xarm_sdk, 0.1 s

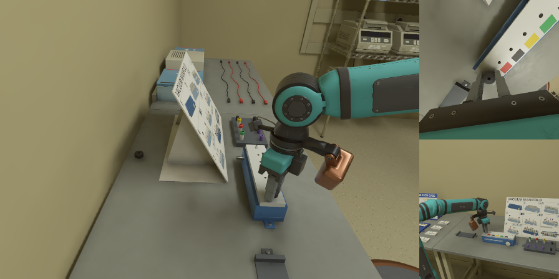R 475 -268 80, 1 -1 -100, -79 -61 0, 26. Base. Camera 745 104 468, -24 -82 -52, -97 25 6
arm.set_servo_cartesian([474.6, -268.0, 80.4, -179.9, -0.5, -52.6])
arm.set_gripper_position(199)
base.move(0.0, 0.0, 0.0)

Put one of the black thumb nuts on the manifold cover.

arm.set_servo_cartesian([475.1, -267.7, 79.2, -179.9, -0.4, -63.6])
arm.set_gripper_position(3)
base.move(-0.1, 0.2, 0.0)
